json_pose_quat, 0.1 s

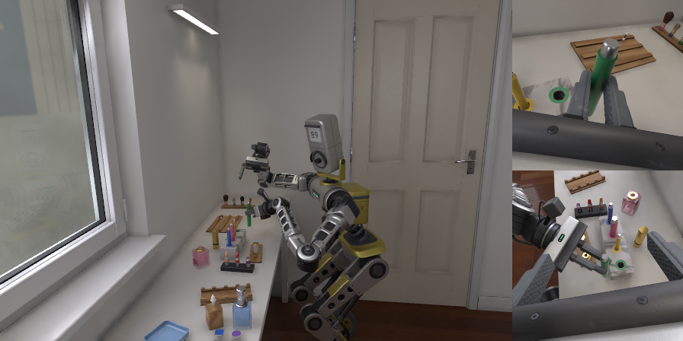R 409 -49 298, 34 75 -57, 94 -31 14, 110. L 434 -10 143, 59 -72 -36, -77 -63 0, 16. Base. Camera 583 1533 678, -12 -97 -21, -99 13 -3
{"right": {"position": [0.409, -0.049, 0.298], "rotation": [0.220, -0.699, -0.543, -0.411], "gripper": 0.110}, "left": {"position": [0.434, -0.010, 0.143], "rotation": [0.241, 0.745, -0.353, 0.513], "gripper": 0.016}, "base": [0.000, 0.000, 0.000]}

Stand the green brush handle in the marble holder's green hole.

{"left": {"position": [0.436, -0.009, 0.143], "rotation": [0.241, 0.746, -0.352, 0.511], "gripper": 0.000}}
